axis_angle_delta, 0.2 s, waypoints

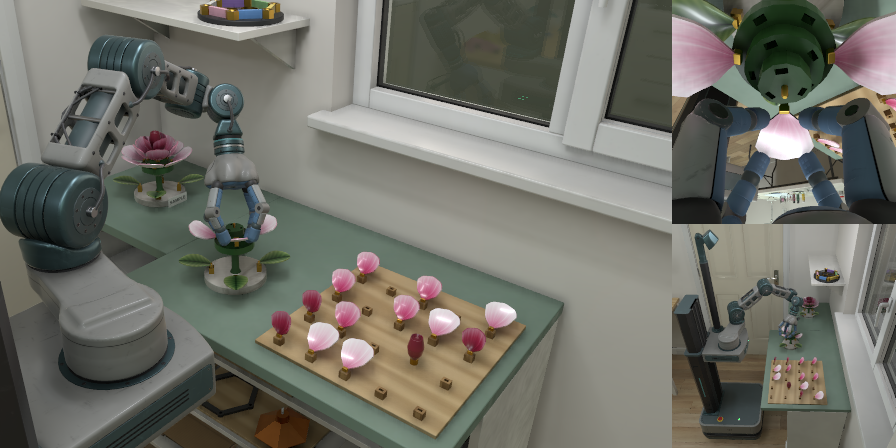R 446 140 140, -32 -41 -85, 17 -91 38, 51, tips 0 -33 157, 34 0 157, 0 37 157, -36 0 157. Base. Camera -369 -664 771, 73 51 -47, 59 -81 4

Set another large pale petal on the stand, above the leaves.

position: 0.1 0.1 -0.4; rotation: -0.71 0.02 -0.71 0.3; gripper: 3.6; thumb: 0.0 0.6 -0.2; index: -0.8 -0.2 -0.3; middle: 0.2 -0.8 -0.2; ring: 0.8 -0.2 -0.2
base: 0.0 0.0 0.0
